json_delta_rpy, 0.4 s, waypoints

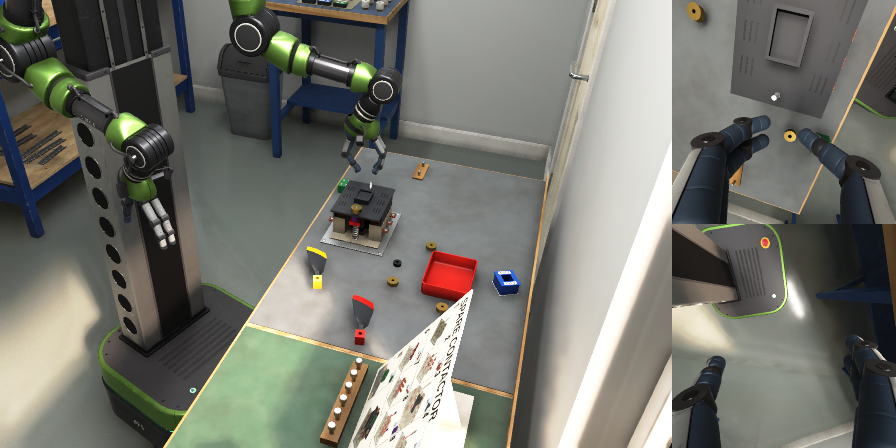R 176 -201 889, 4 -2 -100, 100 -5 4, 126, tips 0 -75 146, 12 74 147, -12 74 147. L 399 342 881, 14 7 -99, -89 -43 -15, 31, tips 0 24 145, 12 -23 147, -12 -23 147. Base. Camera 1186 -874 1732, -48 66 -58, 80 60 2

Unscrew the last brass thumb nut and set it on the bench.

{"right": {"position": {"x": -0.2, "y": 0.0, "z": 0.1}, "rotation": {"roll": 0.0, "pitch": -0.1, "yaw": 0.0}, "index": {"index_x": 0.0, "index_y": -0.1, "index_z": 0.0}, "middle": {"middle_x": 0.0, "middle_y": -0.1, "middle_z": 0.0}}, "left": {"position": {"x": 21.4, "y": -43.9, "z": 22.2}, "rotation": {"roll": 1.8, "pitch": 4.1, "yaw": -59.9}, "thumb": {"thumb_x": 0.0, "thumb_y": -0.8, "thumb_z": -0.1}, "index": {"index_x": 0.0, "index_y": 0.1, "index_z": -0.1}, "middle": {"middle_x": 0.0, "middle_y": 0.4, "middle_z": -0.1}}, "base": {"forward": 0.1, "left": 0.0, "turn_left": 0.0}}
